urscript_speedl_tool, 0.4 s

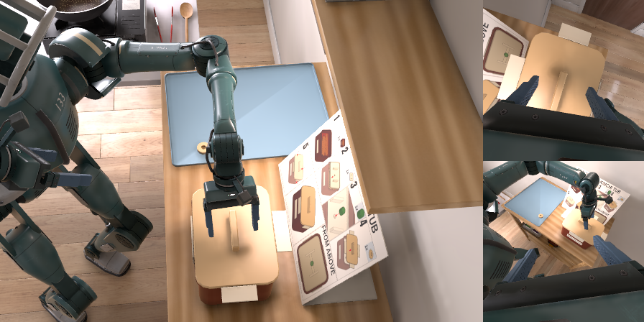R -295 893 587, 63 67 39, 71 -30 -63, 110. L 28 1144 599, 9 90 -42, -98 2 -18, 92. Base. Camera 1340, 3 82 56, 100 -4 0

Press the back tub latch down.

speedl(in_tool([0.000, 0.000, 0.000, 0.00, 0.00, 0.00]), a=5) # right
rq_move(0) # right
speedl(in_tool([0.014, -0.167, 0.025, -0.49, -0.01, -0.90]), a=5) # left
rq_move(42) # left
set_base([0.000, 0.000, 0.000])
